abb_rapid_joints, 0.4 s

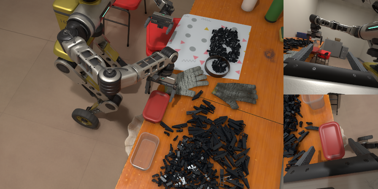R joints 99 33 -103 94 -96 103 149, 468 -220 846, 0 -42 -91, -100 0 0, 110. L joints 15 67 -41 113 -7 57 -113, 329 130 895, 0 -98 21, -100 0 0, 110. Torso joints 286. Camera 602 -852 1909, -17 49 -86, 93 36 2
T_ROB_R: MoveAbsJ [99.0,33.1,-103.2,94.2,-95.7,103.0,149.3], vmax, fine, tool0;
T_ROB_R: g_MoveTo 109.8;
T_ROB_L: MoveAbsJ [15.3,67.1,-41.2,113.4,-7.3,57.1,-113.4], vmax, fine, tool0;
T_ROB_L: g_MoveTo 110.0;
Set_torso [286.3];

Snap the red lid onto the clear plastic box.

T_ROB_R: MoveAbsJ [94.7,34.2,-105.3,93.8,-99.7,98.8,149.3], vmax, fine, tool0;
T_ROB_R: g_MoveTo 110.0;
